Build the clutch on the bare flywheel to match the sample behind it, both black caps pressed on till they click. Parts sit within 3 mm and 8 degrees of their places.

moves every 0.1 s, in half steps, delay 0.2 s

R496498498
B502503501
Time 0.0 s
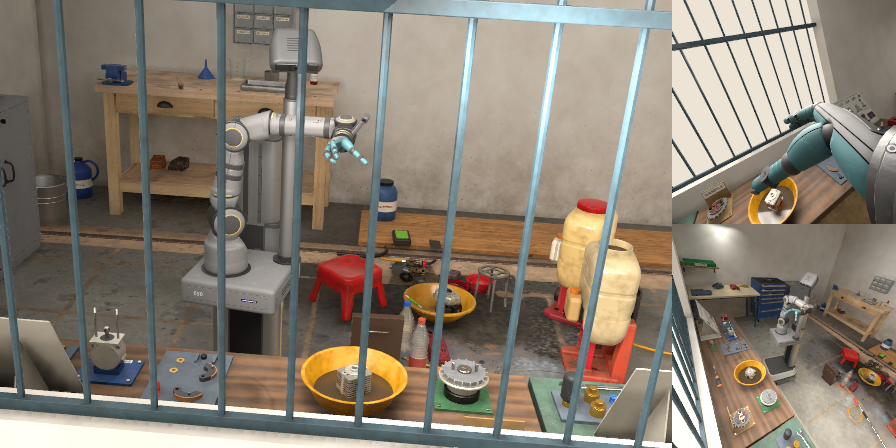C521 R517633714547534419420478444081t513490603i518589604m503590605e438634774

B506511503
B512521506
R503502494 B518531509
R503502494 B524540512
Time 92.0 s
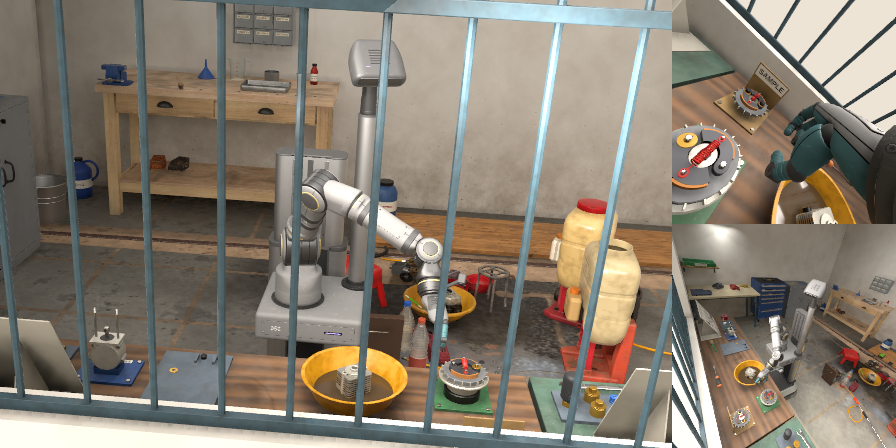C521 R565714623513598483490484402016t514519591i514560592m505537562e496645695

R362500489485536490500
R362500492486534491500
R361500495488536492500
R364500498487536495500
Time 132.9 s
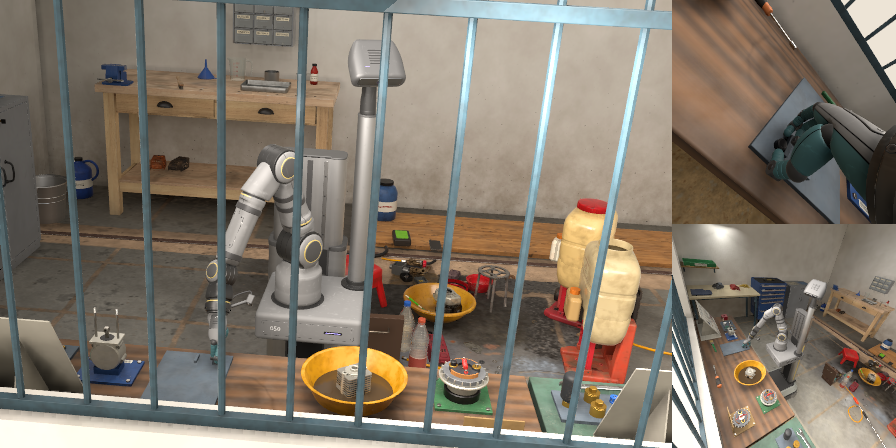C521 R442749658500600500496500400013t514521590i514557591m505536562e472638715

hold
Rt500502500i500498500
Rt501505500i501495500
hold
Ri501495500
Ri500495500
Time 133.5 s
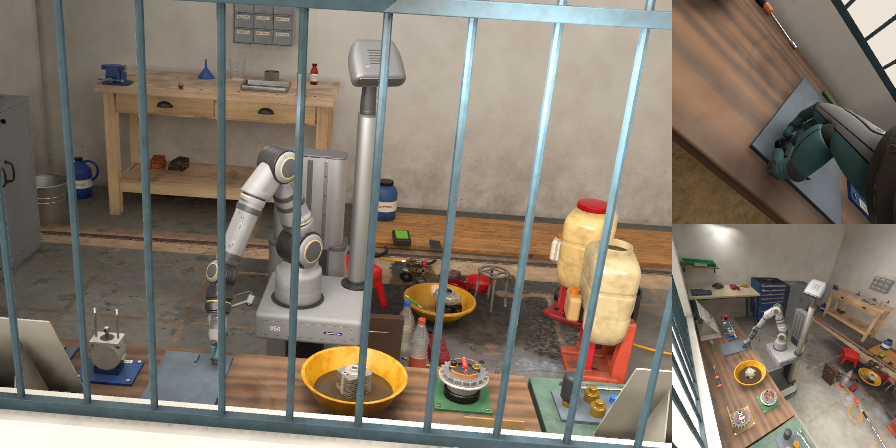C521 R442749658500600500496500400009t514524590i515555591m505536562e472638715

Rt500501500i500495500
Rt500498500i500499500
Rt500501499i500498499m500500499
Rt501504498i501496497m501500497
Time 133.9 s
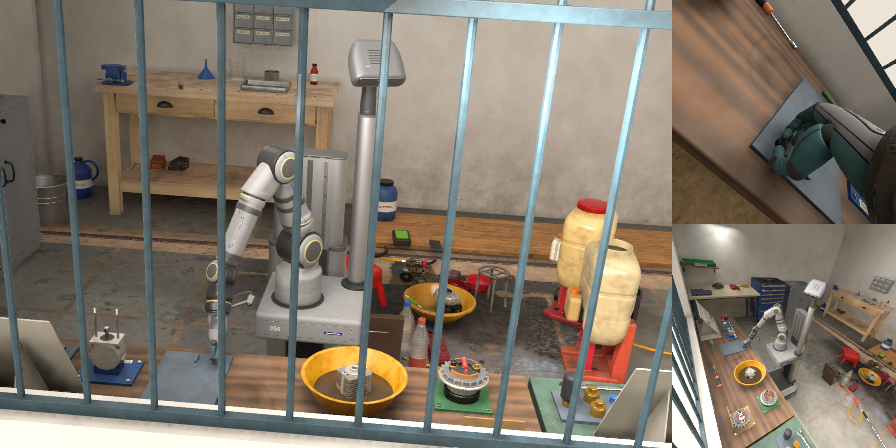C521 R442749658500600500496500400005t515526590i515551592m505536562e472638715

Rt501505498
Rt500505498i501494498m500500497
Rt500506498m500500497
hold
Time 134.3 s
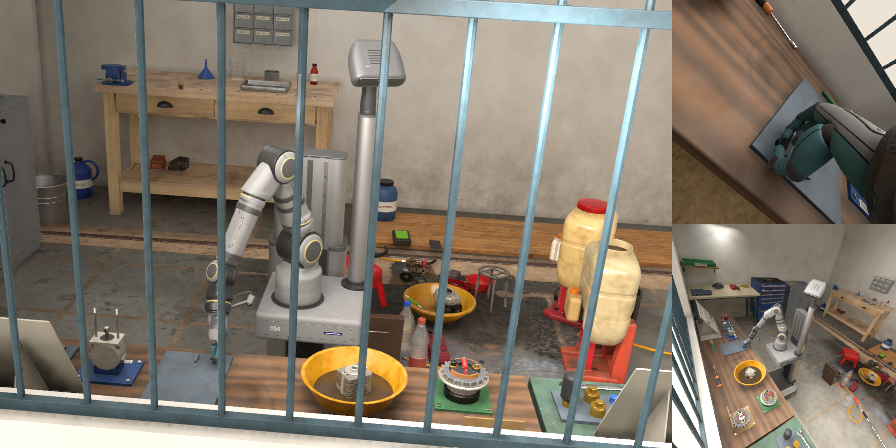C521 R442749658500600500496500400004t515526590i515550591m506536559e472638715

Rm500500497
hold
hold
R499496499m500500498
R499492499
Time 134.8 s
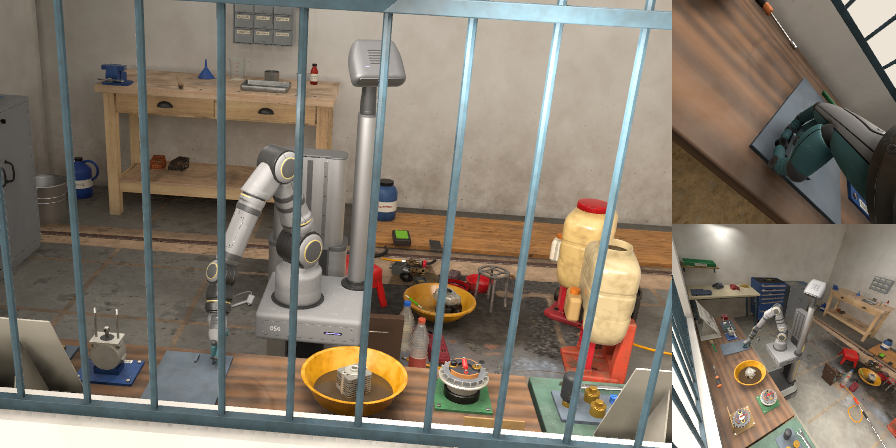C521 R442749658500600500496500400004t514526590i515549592m505536555e472638715

R499486499
R500480500m500501499
R501470499
R503462497
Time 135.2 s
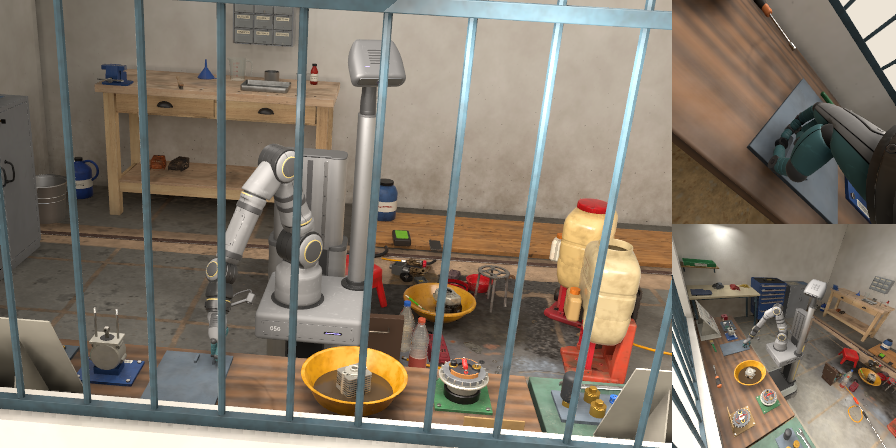C521 R442747658500600500496500400004t514526590i515549592m505537553e473637716

R506456495
R509454492
R515454489500498500500
R517454486
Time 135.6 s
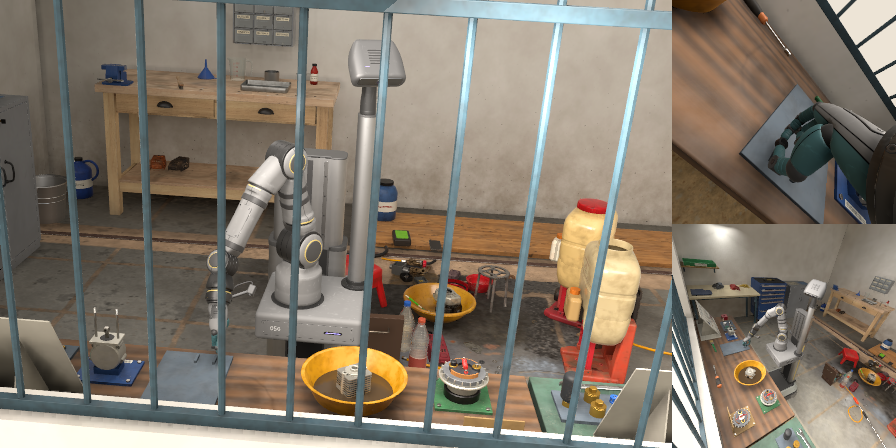C521 R443740657500600500496500400004t514526590i515549592m505537553e478635721

R523454484
R526454481500498500500
R531454477500496500500
R536454474
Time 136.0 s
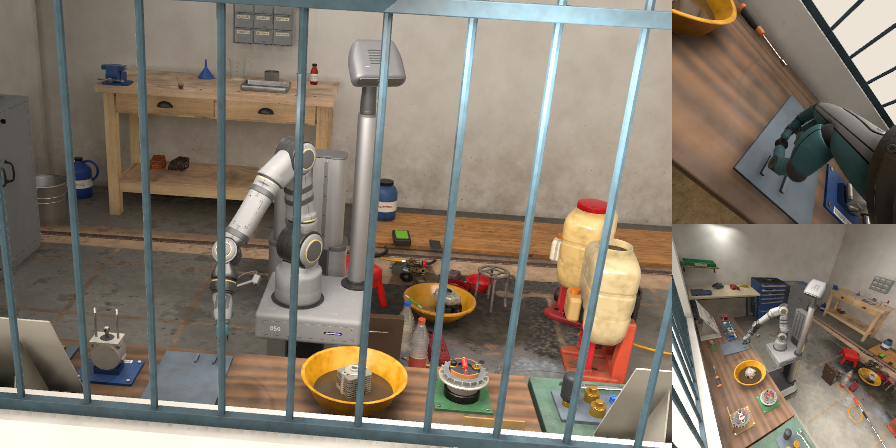C521 R447732655500600500497500400004t514526590i515549592m505537553e483634726

R541456470501496499500
R546458468
R551462466499496499500
R555464465499496499500
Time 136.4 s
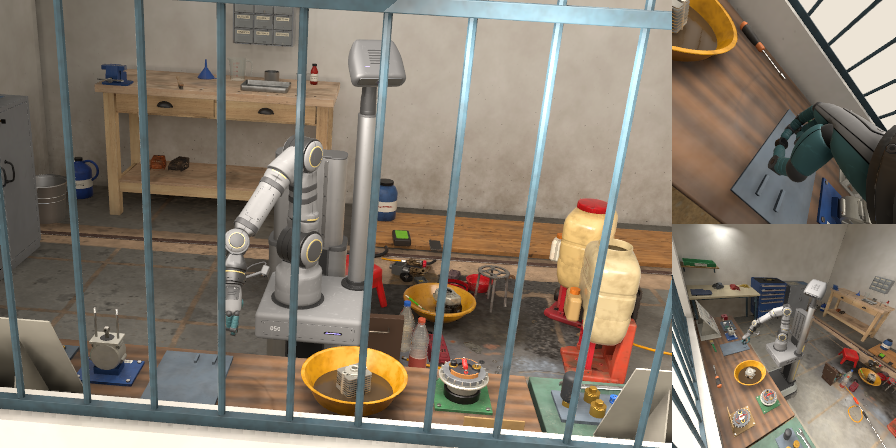C521 R454724650500600500499500400004t514526590i515549592m505537553e488634730

R558466462
R562468461500496500500
R567474460
R568478459500496500500
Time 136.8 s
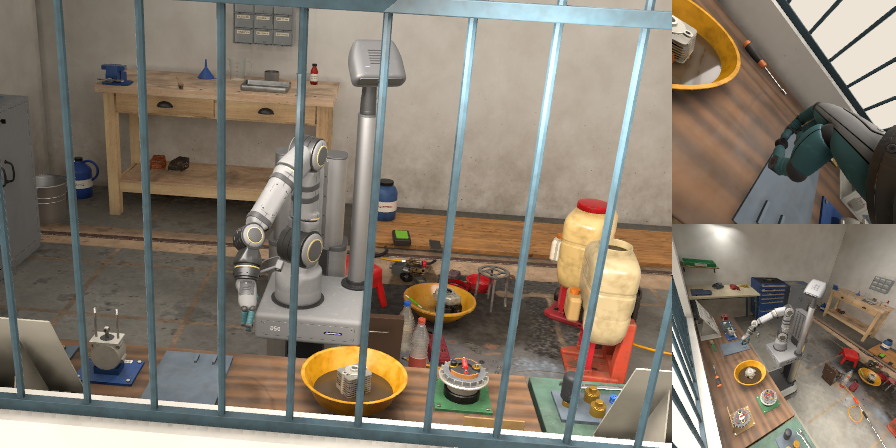C521 R464718644500600500501500400004t514526590i515549592m505537553e491634732

R568482459
R569484460499496499500
R569490463
R566494466
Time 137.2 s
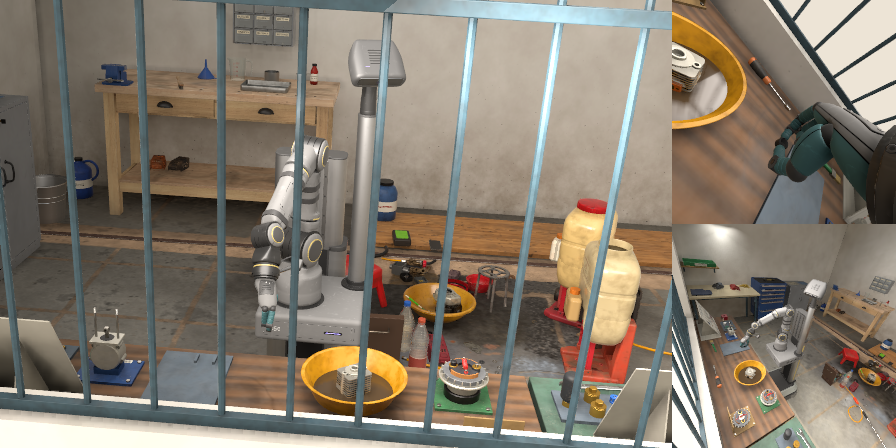C521 R476714637500600500503500400004t514526590i515549592m505537553e492634731

R563498468500498500500
R561498468500496500500
R556500472
R553498475
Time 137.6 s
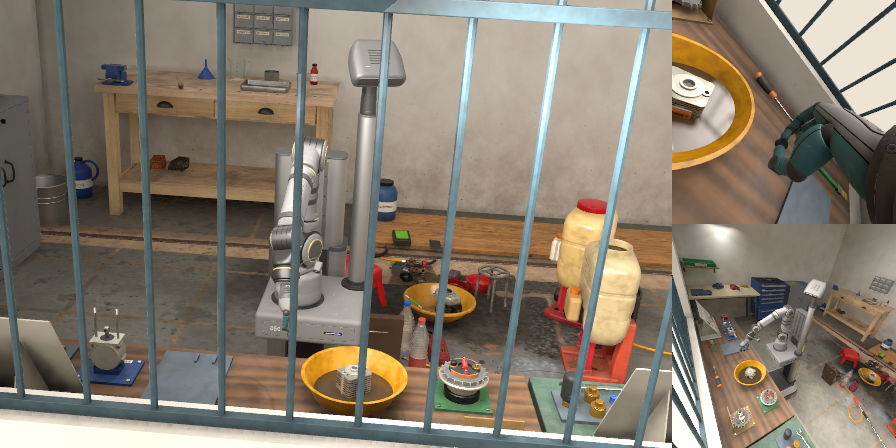C521 R487714632500600500504500400004t514526590i515549592m505537553e491634729

R550500478499498499500
R548498478
R546500479
R546500479500498500500
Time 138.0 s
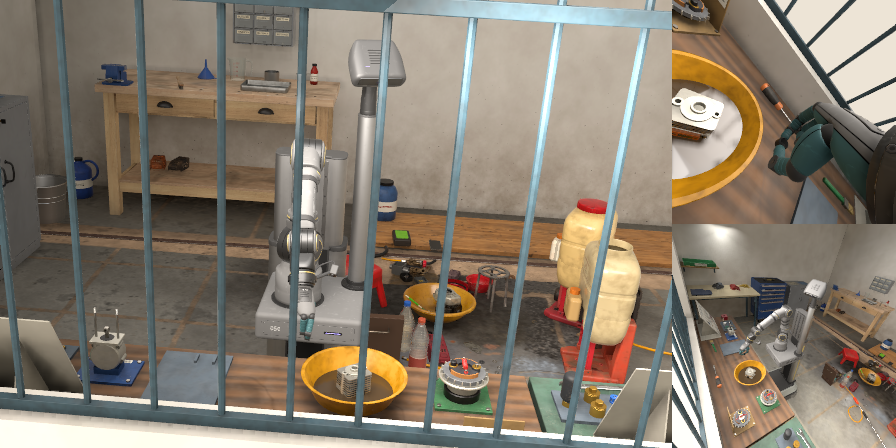C521 R497714627500600500506500400004t514526590i515549592m505537553e490634724

R546500482
R546500482500496500500
R547500483
R550500483
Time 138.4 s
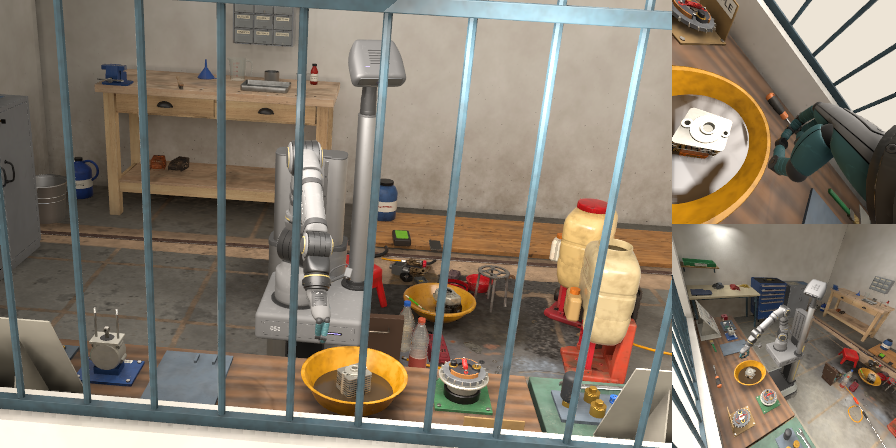C521 R506714624500600500507500400004t514526590i515549592m505537553e488635720

R554500482
R560500480499498499500
R570500479500496500500
R581498479
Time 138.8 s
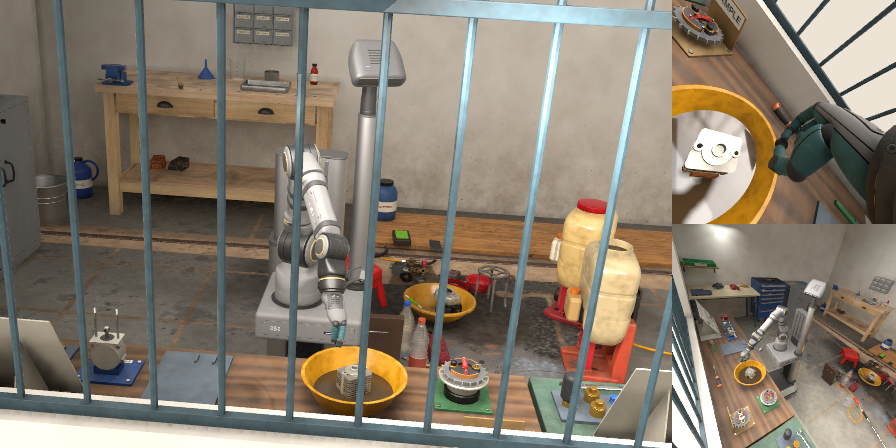C521 R515714621500600500508500400004t514526590i515549592m505537553e486636715

R594498481500496500500
R605498481499496499500
R612500486499496499500e519526438
R616500490499496499500
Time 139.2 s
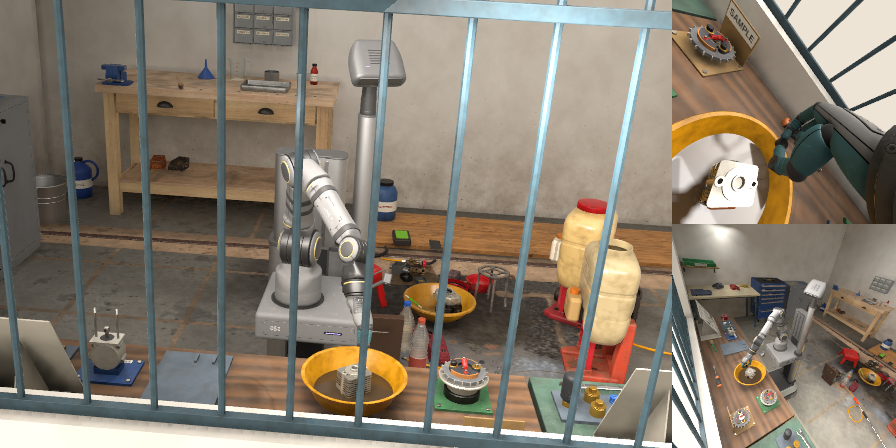C521 R532714618500600500511500401004t514527590i515549592m505537553e487639706

R618500494499496499500i501494496
R619498502
R617500509500496500500
R615498516500496500500
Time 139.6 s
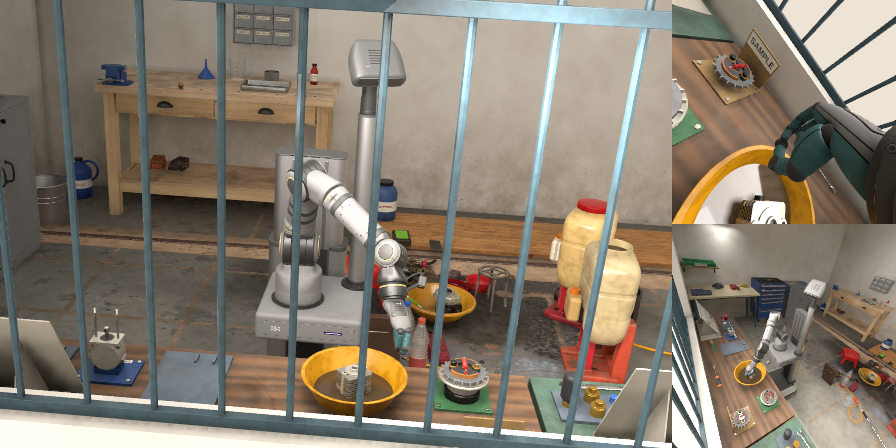C521 R553714616500600500513500401004t514526590i515549591m505537553e493644696

R614500523500496500500
R615500530499496499500
R612504538
R606512544
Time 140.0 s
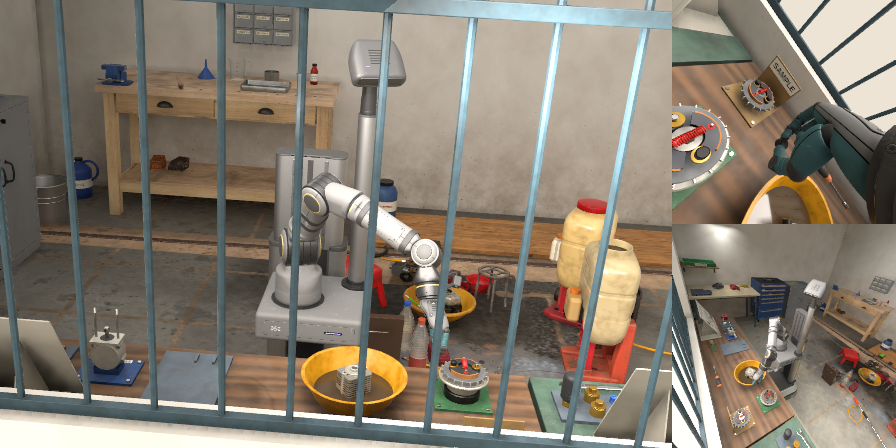C521 R573714620500600500515500401004t514526590i515549591m505537553e504650690

R593528544499498499500
R576546541
R551554529
R529554517
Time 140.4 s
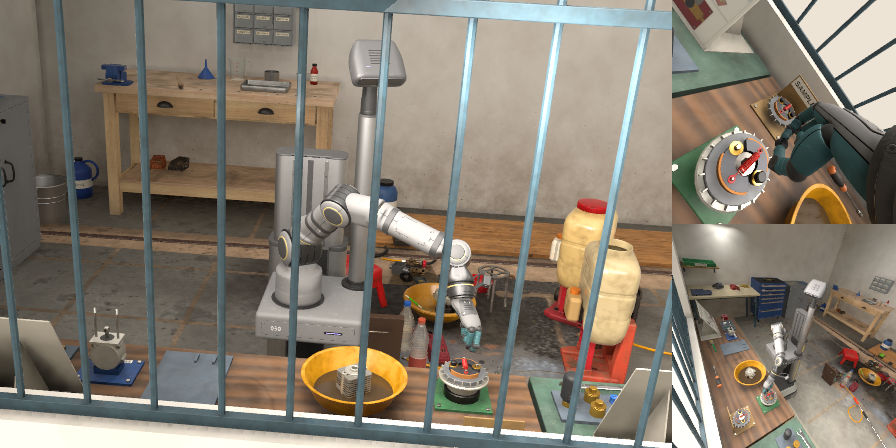C521 R591718628500600500516500401004t514526590i515549591m505537553e515656689

R512542508
R503528503
R499512501500498500500
hold
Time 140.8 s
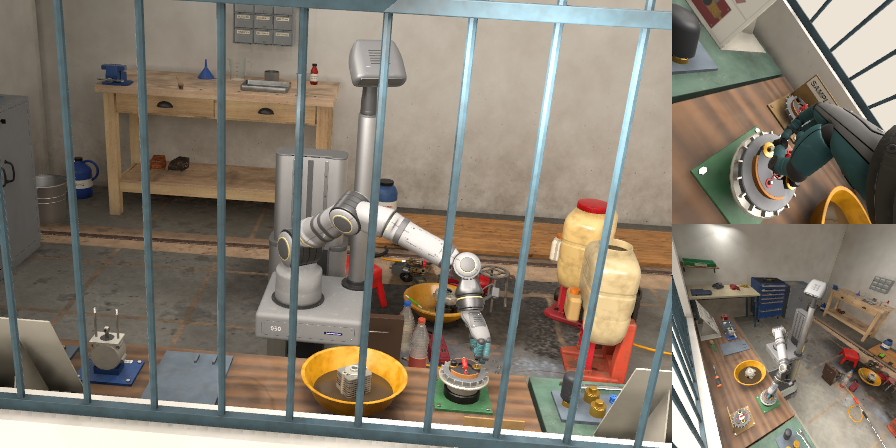C521 R595726630500600499516499401004t514526590i515549591m505537553e519660689

hold
R497498500501500499500
hold
hold
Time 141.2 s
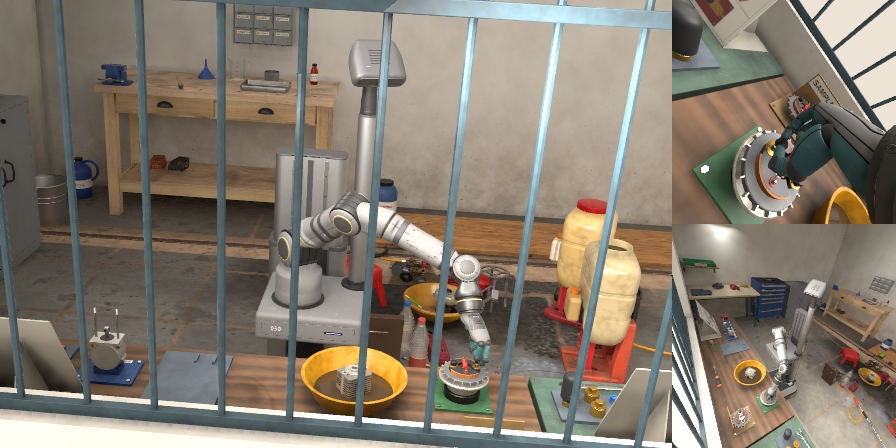C521 R595727630500600500517500401004t514526590i515549591m505537553e519660689

hold
hold
hold
R497498500
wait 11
R497502500
R497504500
R499508499
R500508500e500508492
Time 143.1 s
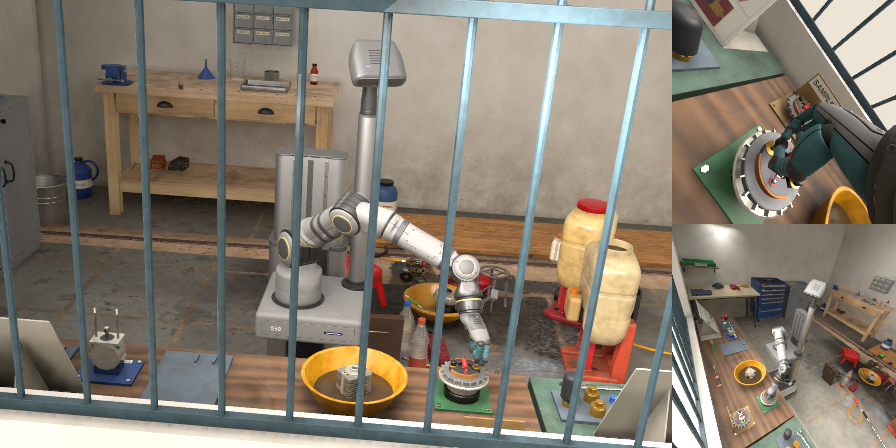C521 R595727630501600500517500401004t514526590i515549591m505537553e519660689

R500510500
R497508500
R497508500
hold
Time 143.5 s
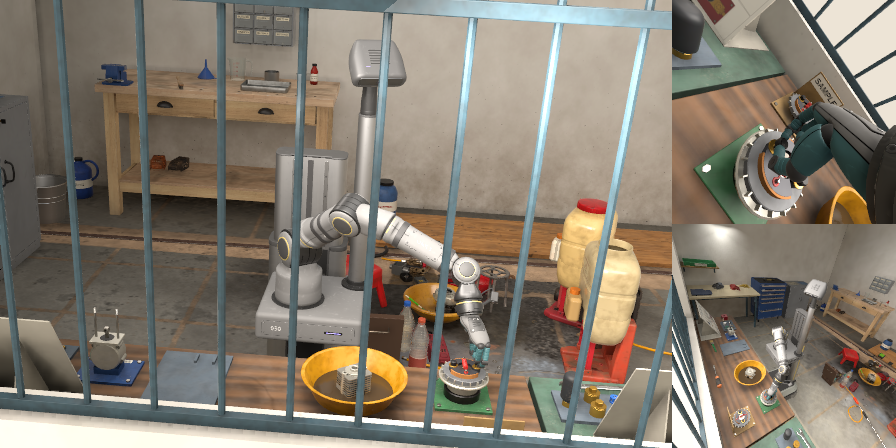C521 R595729630500600500517500401004t514526590i515549591m505537553e519660688

hold
hold
Rt501505499i501496499
Rt500502500i500499500
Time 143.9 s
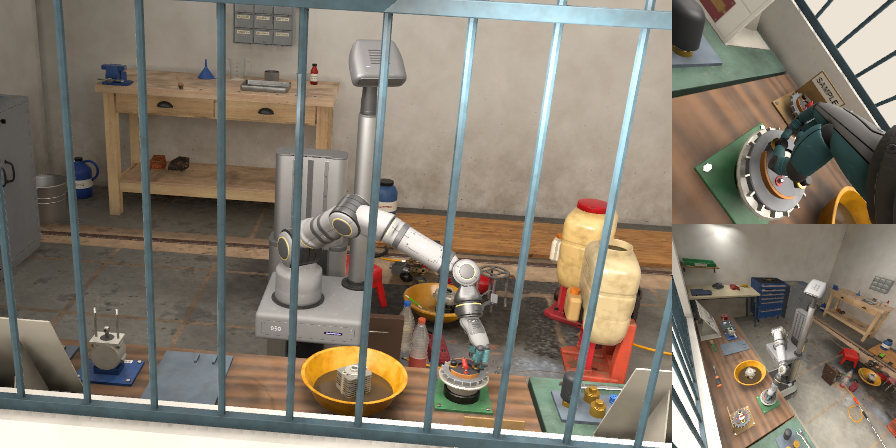C521 R595730630500600500517500401004t514526590i515549591m505537553e519661688

Rt500499500i500501500
Ri500501499
Rt500498499i500501499
hold
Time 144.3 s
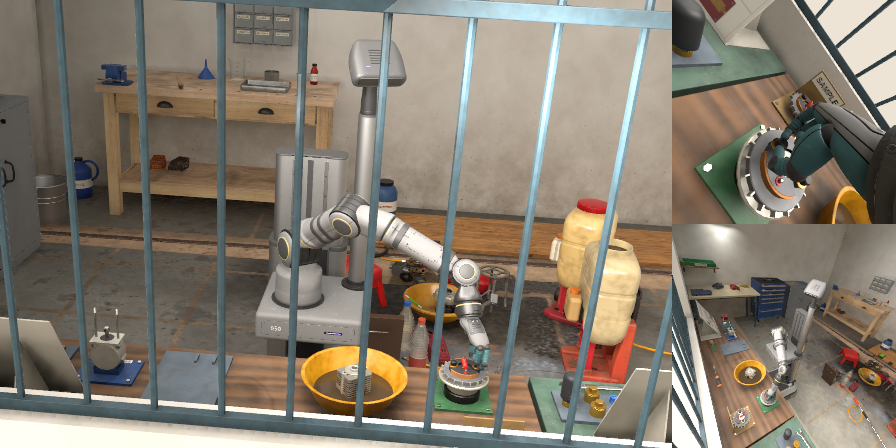C521 R595730630500600500517500401006t514525590i515551591m505537553e519661688

R497498500t500499500
R497494500
R497490500t500501500i500501500m500500502
R499486499t500502500i500502500m500500505
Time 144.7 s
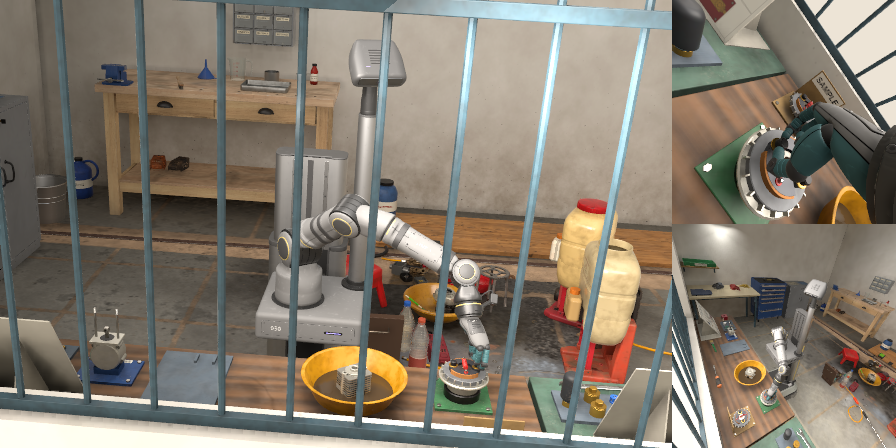C521 R595730630500600500517500401008t514524590i515551591m505537553e519661688

R499484499
R497488500i499501501m500500505
R496492501m500500504
Rm500499504
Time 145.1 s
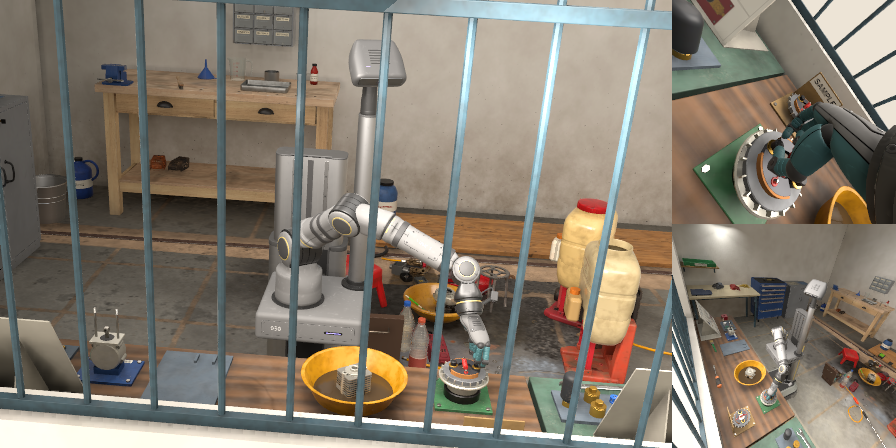C521 R595727630501600500517500401007t514526590i515553591m505537558e518660688

Rt500500501m500500502
Rm500500501
Rm500500501
hold
Rt500502500i500497500
Rt500504500i501495500
Ri501495500
Rt500503500i501495500
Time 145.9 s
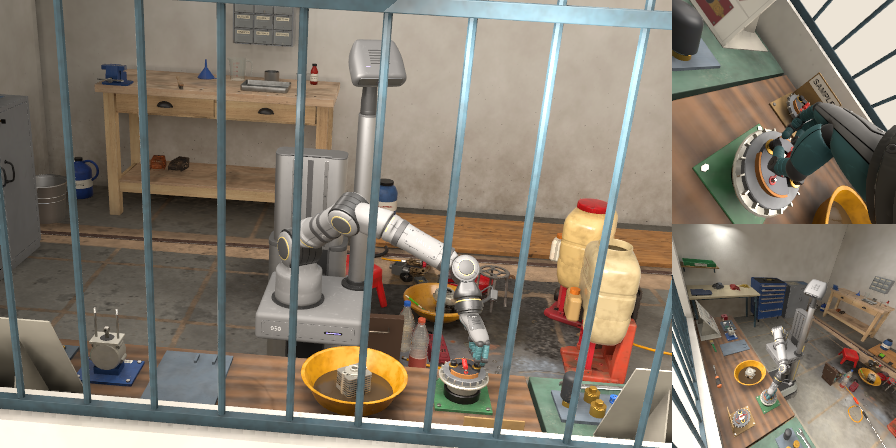C521 R594727630500600500517500401006t514526591i515553592m505536562e518660688

Rt500503500i500495500
Rt500503500i500495500
Rt500503499i500496499
R497504500t500504499
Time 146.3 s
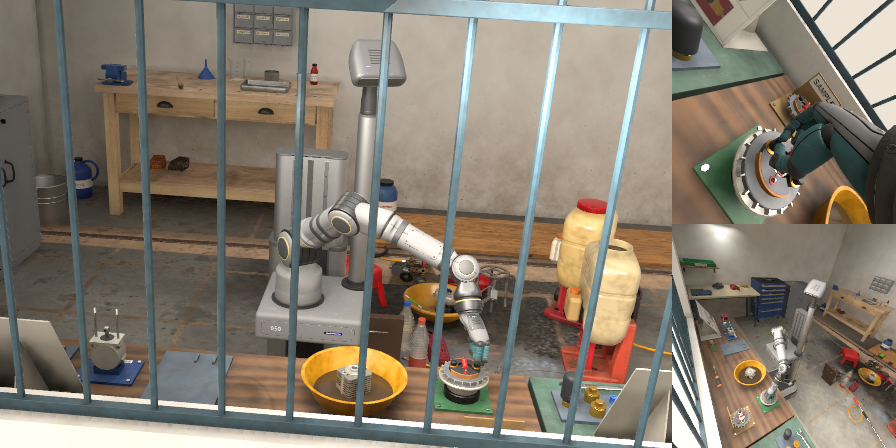C521 R594727630500600500517500401000t514530591i516546592m505536562e518660688

R500510500t500504500
R500512500t500504500
R499512501t500500499
R497514500t501502498i501496498m500500499
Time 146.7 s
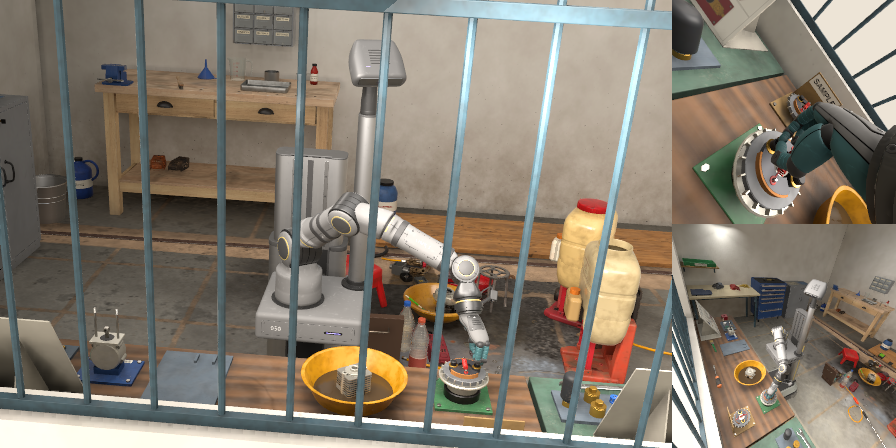C521 R594728630501600500517500401000t514534590i516543591m505536562e518660688

R499514499501500501500t501504497i501494497m500500497
Rt501505498
R499514501m500500497
Rm500500497
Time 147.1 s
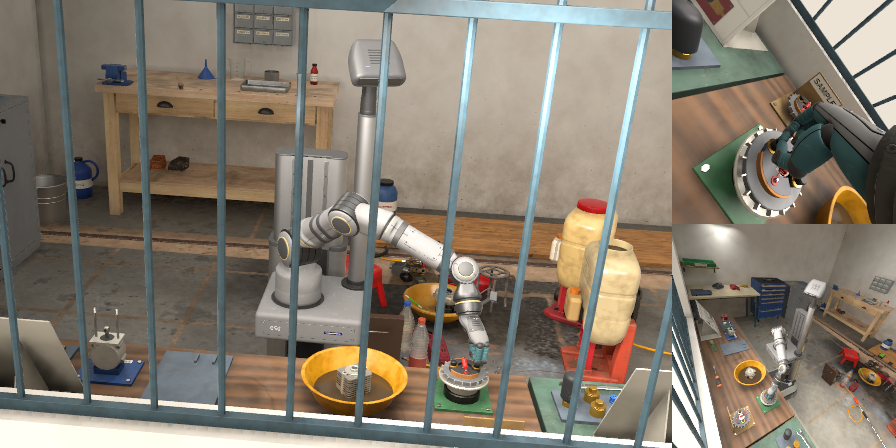C521 R594728630501600500517499401000t514534589i516542590m506537561e518660688

R499516501
Rm500500497
hold
Rm500500497
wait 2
R499506501t501503499i500497499
